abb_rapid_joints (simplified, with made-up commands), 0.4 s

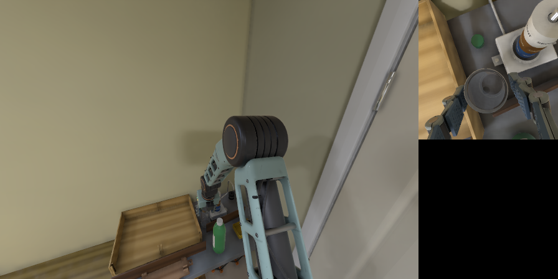R joints -1 29 6 117 -11 15 10, 549 56 106, 33 4 -94, 11 -99 0, 64. Torso joints 442. Base. Camera 12 121 740, 91 -14 -38, -15 -99 0
MoveAbsJ [-0.7,29.1,6.4,116.8,-11.3,15.2,10.1], v10, fine, tool0;
g_MoveTo 64.0;
Set_torso [441.7];
Set_base [0.0,0.0,0.0];

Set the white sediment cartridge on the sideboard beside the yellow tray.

MoveAbsJ [-1.0,25.5,6.2,120.2,-10.9,15.4,10.9], v60, fine, tool0;
Set_base [-0.1,-0.1,0.0];
